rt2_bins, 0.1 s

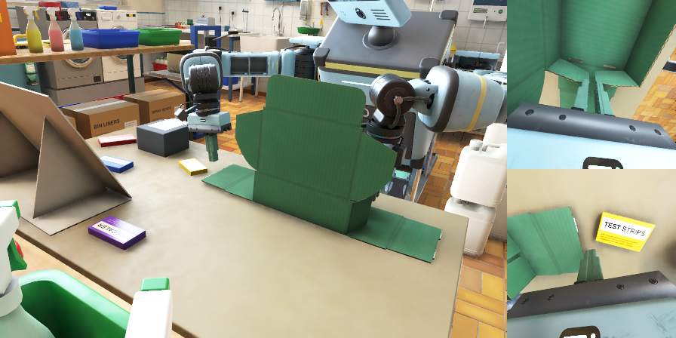R 538 -302 44, 0 15 -99, 1 -99 -15, 0. L 556 136 77, -3 0 -100, -100 4 3, 13. Base. Camera 1285 276 415, -79 -47 -39, -53 85 5

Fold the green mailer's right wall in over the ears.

0 128 128 128 128 128 128 255 128 128 128 128 128 128 225 128 128 128
